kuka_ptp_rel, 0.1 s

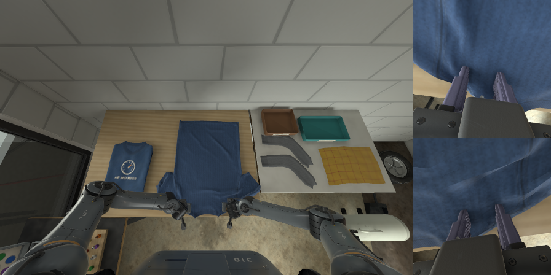R joints 14 33 -90 88 -24 -52 109, 140 -137 15, 0 0 -100, 0 -100 0, 40. L joints 33 28 -118 88 -26 -46 134, 135 136 15, 0 0 -100, 0 -100 0, 40. Torso joints 785. Base. Head 0 69. Camera 216 0 1012, 36 0 -93, 0 -100 0

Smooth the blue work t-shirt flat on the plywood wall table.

R: PTP_REL {A1 -0.12, A2 0.12, A3 -0.20, A4 0.15, A5 0.36, A6 -0.06, A7 -0.12}
